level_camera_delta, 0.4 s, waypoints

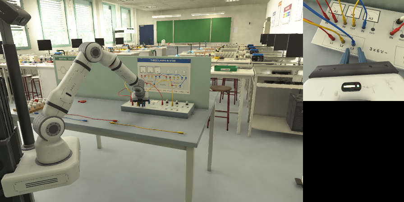R -79 459 1435, 4 76 65, 100 -1 -4, 24. Base. Camera 525, -1 29 96, 100 3 0

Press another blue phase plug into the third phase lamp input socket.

R447487436479486487500 B500500500
